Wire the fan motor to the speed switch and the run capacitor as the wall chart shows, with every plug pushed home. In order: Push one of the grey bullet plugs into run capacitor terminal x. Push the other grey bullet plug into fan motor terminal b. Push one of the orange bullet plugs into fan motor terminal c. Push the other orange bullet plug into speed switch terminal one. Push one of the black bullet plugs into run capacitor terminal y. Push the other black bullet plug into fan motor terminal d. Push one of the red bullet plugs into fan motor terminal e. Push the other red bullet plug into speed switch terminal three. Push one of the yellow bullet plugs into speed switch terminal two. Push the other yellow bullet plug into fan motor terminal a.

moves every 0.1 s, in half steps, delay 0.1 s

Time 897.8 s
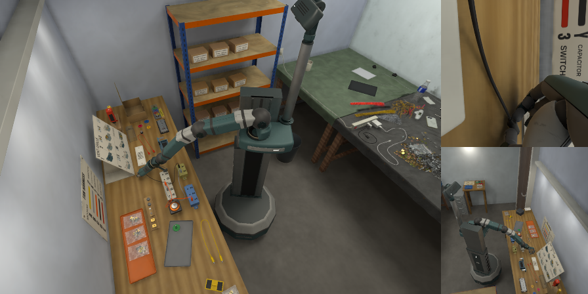C548 R362827485454575547428500431006t517531606i518559608m507544568e470725485

hold
Rt500505500i500495500m500500506
hold
Rt500503500i500497500
Rt500501498i500498498
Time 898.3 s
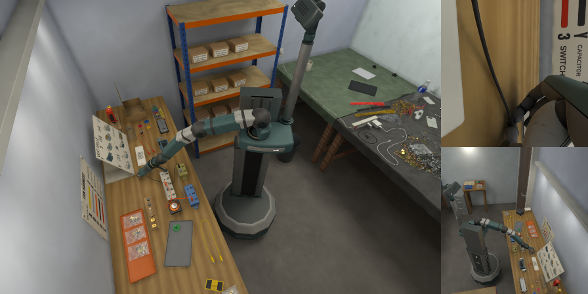C548 R362827485454575547428500431002t517533607i518557609m507544573e470725485

Rt501502498i501497497m500500497
hold
Rt501503499i501496498m500500497
Rt500502499m500500497
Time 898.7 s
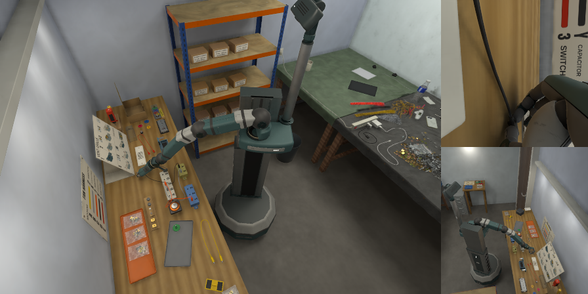C548 R362827485454575547428500431002t518534606i519558608m507544570e470725485

Rm500500497
Rt500503499i501495498m500500497
R502498502t500504499i501494498m500500497
R502490502m500500497
